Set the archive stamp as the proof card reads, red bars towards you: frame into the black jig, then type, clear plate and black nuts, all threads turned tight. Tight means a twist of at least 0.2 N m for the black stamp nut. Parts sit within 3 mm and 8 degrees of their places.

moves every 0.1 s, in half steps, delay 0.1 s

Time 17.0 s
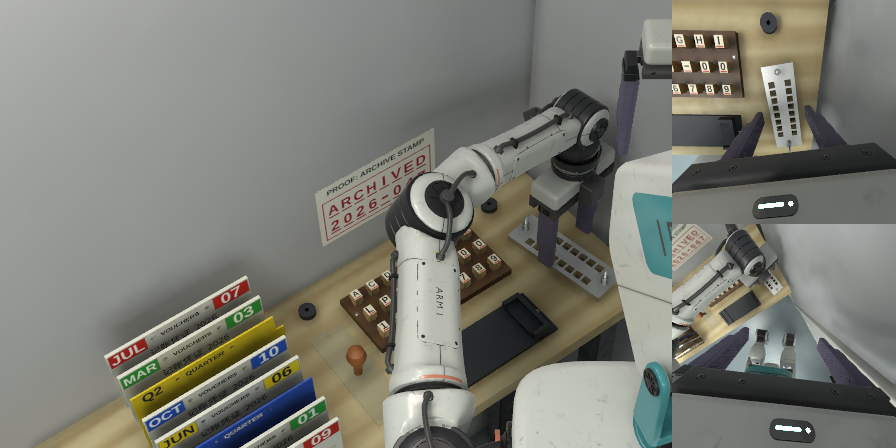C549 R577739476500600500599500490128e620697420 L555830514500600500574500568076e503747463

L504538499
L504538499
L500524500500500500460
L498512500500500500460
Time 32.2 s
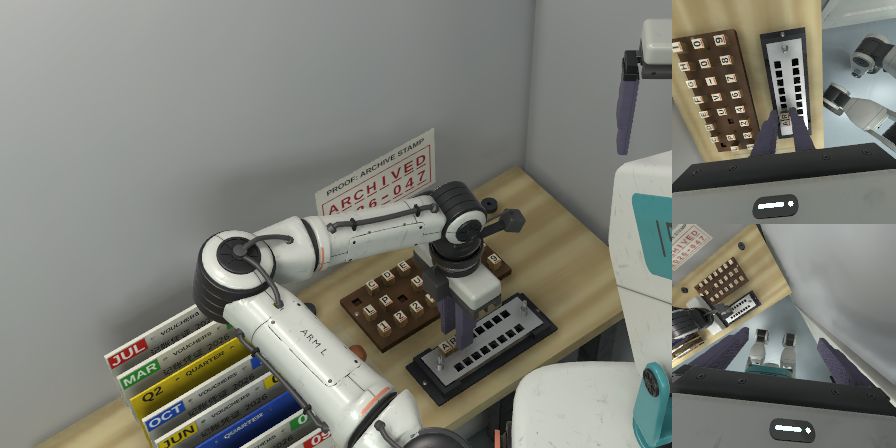C549 R577739476500600500599500490128e620698420 L511826475500600500556500417023e447742440

L421492579
L414502584
L414514582
L423524575
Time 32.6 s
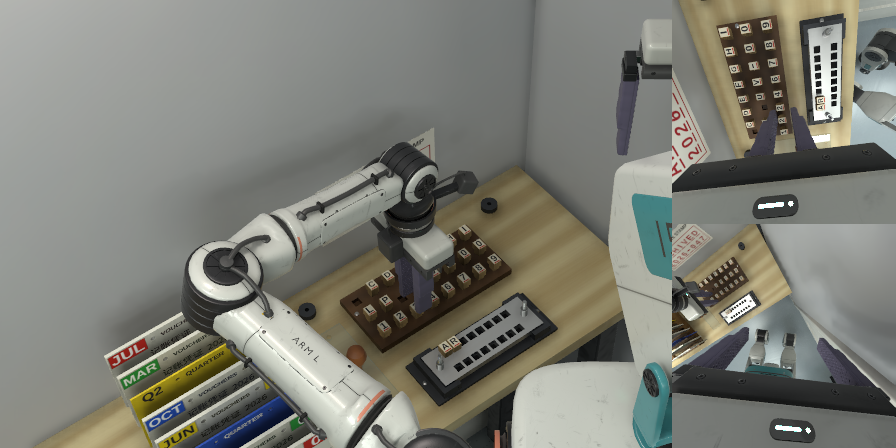C549 R577739476500600500599500490128e620698420 L495823490501600500555499416026e443743437

L448524551e507508511
L475522527
L491528511
L498534502500500502474
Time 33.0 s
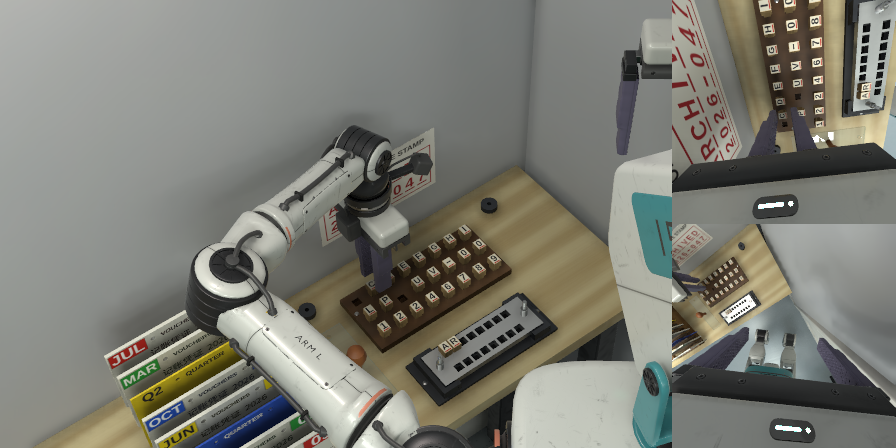C549 R577739476500600500599500490128e620697420 L483828502501600500555499416026e445746439

L500524500500500500500
hold
hold
hold
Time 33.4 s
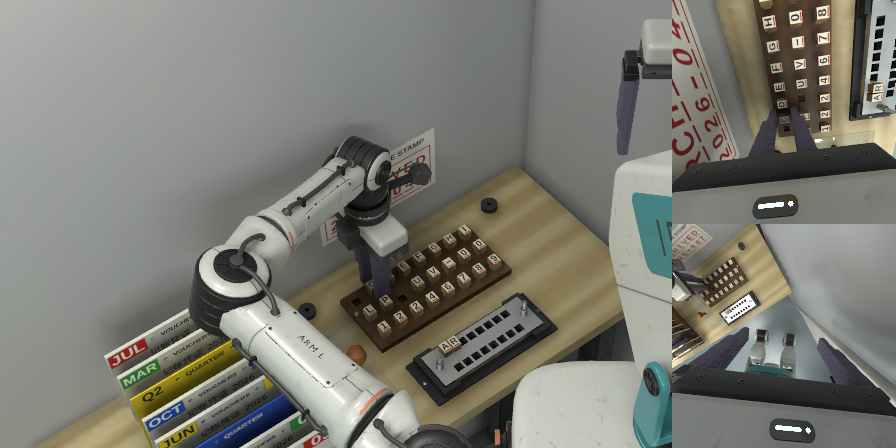C549 R577739476500600500599500490128e620697420 L483833502501600500555499416026e445748440

hold
hold
hold
hold
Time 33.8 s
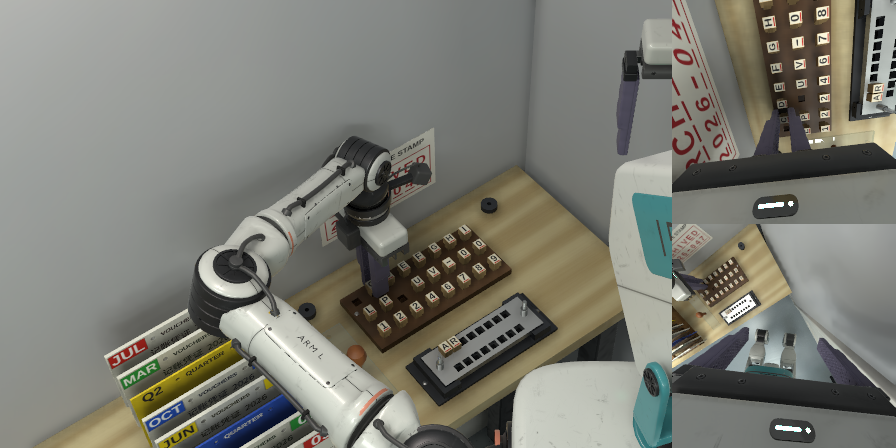C549 R577739476500600500599500490128e620697420 L483833502501600500555499416016e445748440

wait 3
L500470500
L505442495
L535450471
L570474447e503476496
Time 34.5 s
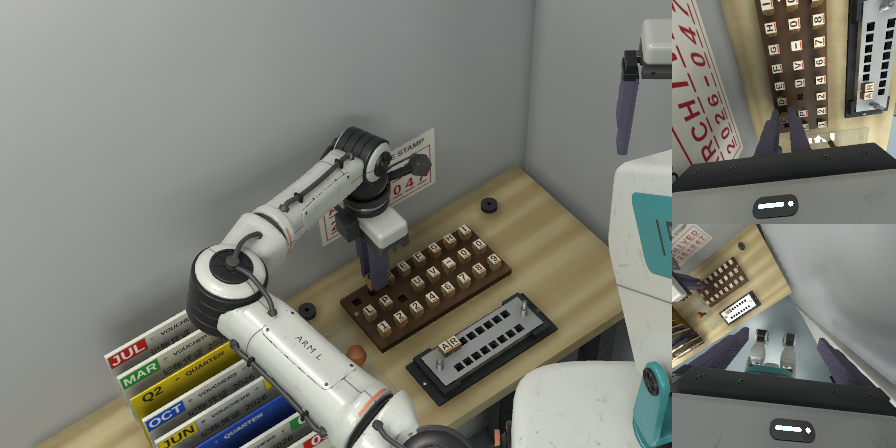C549 R577739476500600500599500490128e620697420 L484826502501600500555500416016e444746439

L590490430
L599496423
L595504425
L584508433e527486521
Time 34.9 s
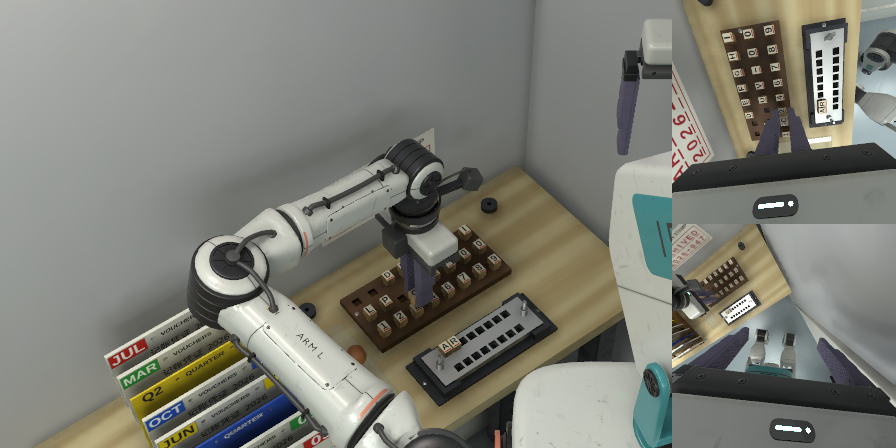C549 R577739476500600500599500490128e620698420 L502823487500600501555500416016e446742439

L558516452
L529522474
L509516491
L502506498
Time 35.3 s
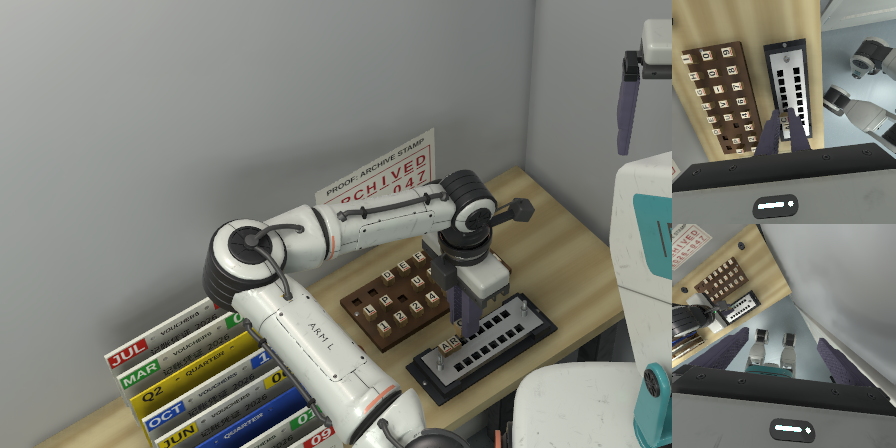C549 R577739476500600500599500490128e620698420 L515826477500600500555500416016e450740443

hold
hold
L500510500
L500520500
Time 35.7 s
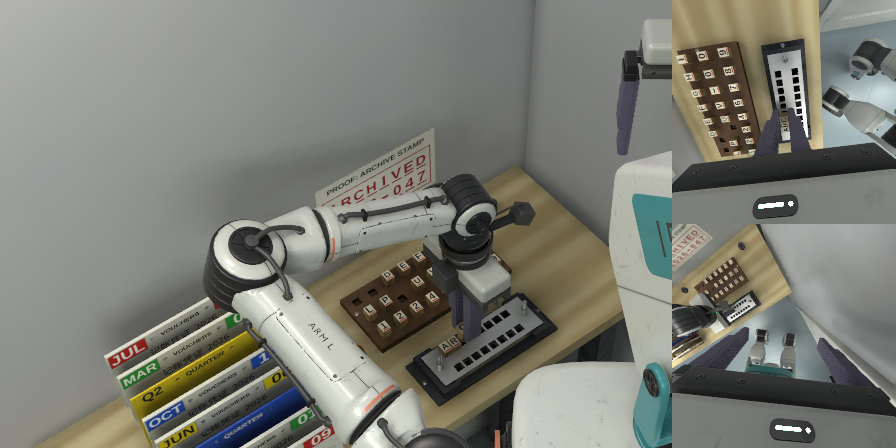C549 R577739476500600500599500490128e620698420 L515827476501600500555499416016e450740443

L500522500
L500518500500498500510
L498512500500498500507
L498504500
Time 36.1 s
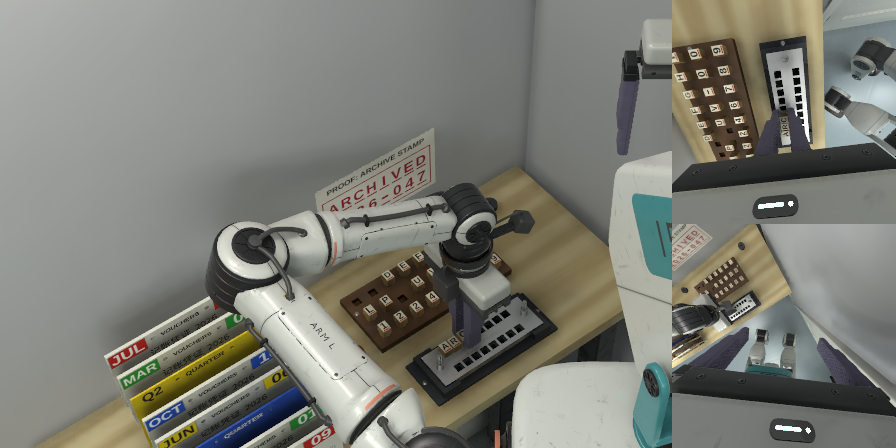C549 R577739476500600500599500490128e620698420 L515831476500600500555499417016e450742444

L500500500
hold
hold
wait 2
L500474500
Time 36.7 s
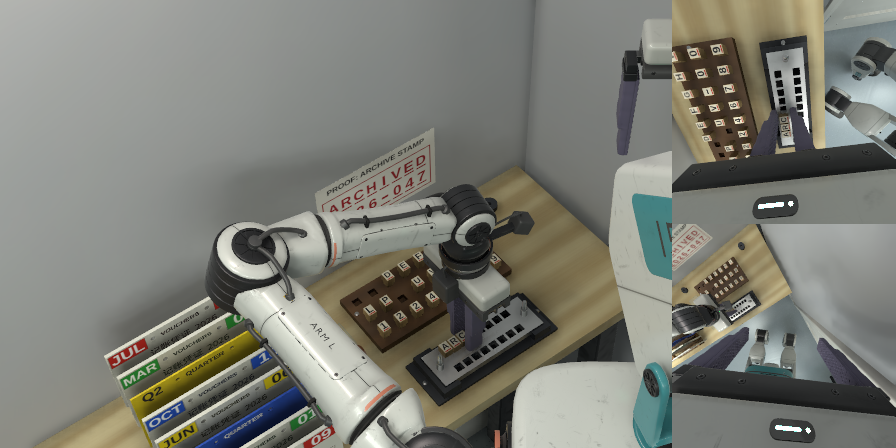C549 R577739476500600500599500490128e620698420 L515831476501600500556499417023e450743444

L499452506500500500503
L499462536e513482504
L497484571500502502500
L498496593
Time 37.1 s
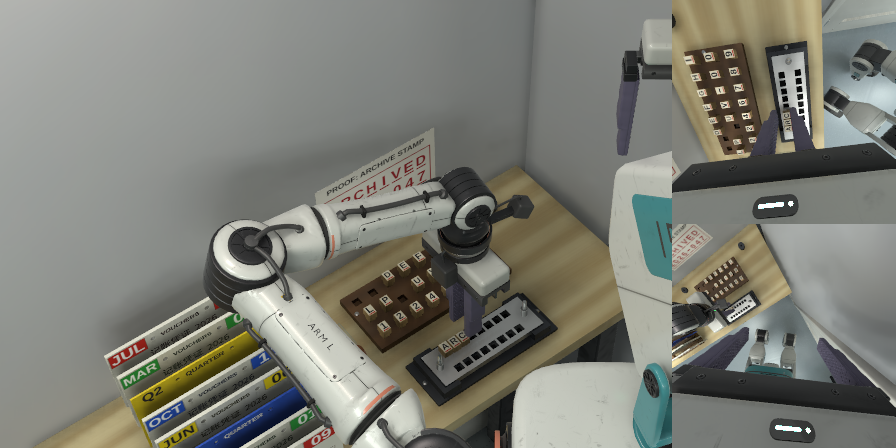C549 R577739476500600500599500490128e620698420 L515825478501600500556500417023e451740443

L497500601
L496500605e551512538
L496502607e557512537
L495512601e561522538
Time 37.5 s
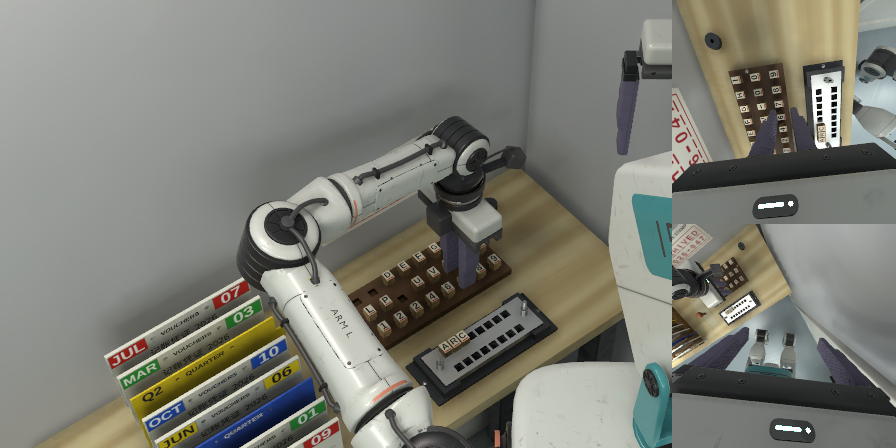C549 R577739476500600500599500490128e620698420 L514824499500600499555499416026e461742451

L495522589e559528533
L498520563
L500516534
L500524514
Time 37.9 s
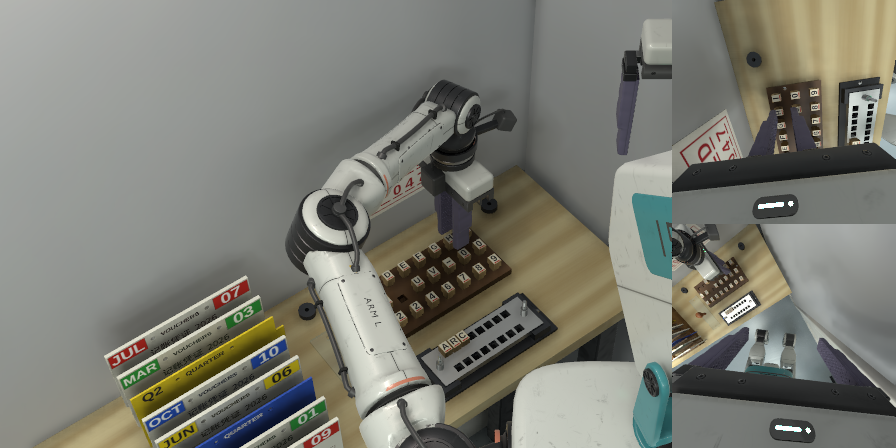C549 R577739476500600500599500490128e620698420 L514827520500600499555499416026e474747458

L499534506502500500474
L500526502
hold
hold
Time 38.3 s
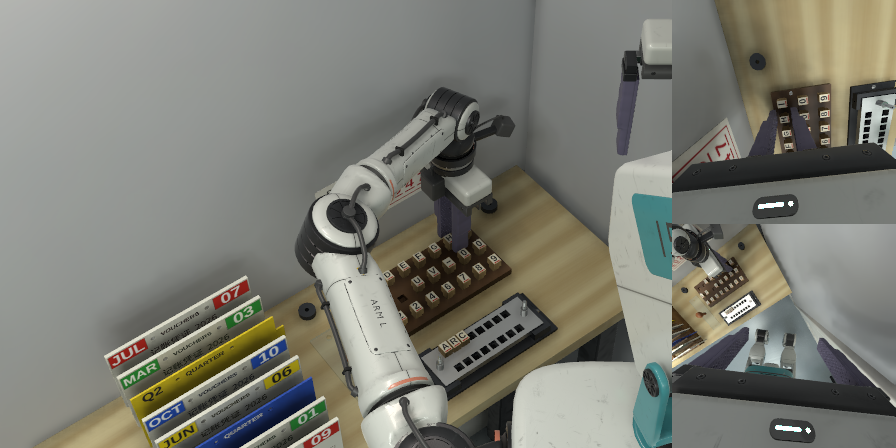C549 R577739476500600500599500490128e620698420 L513832522500600499555499416026e475751459

hold
hold
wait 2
L500470500
L499442494
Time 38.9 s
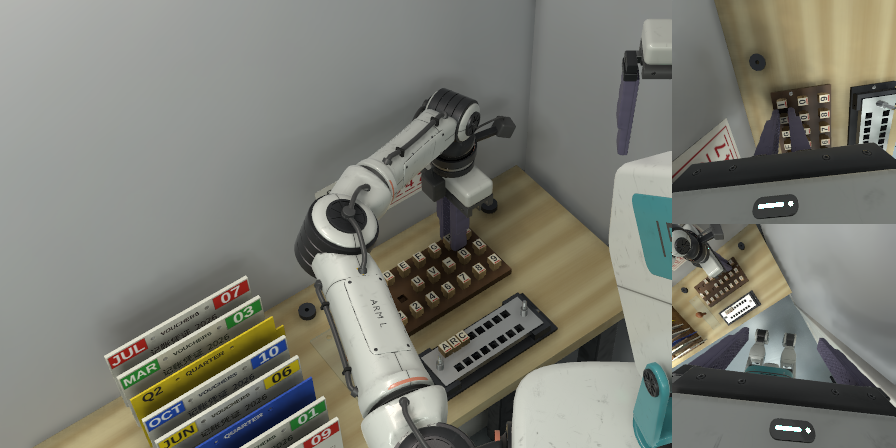C549 R577739476500600500599500490128e620698420 L514833522500600500555500416016e475750459

L504450465e474462483
L507474432
L509490410
L511498402
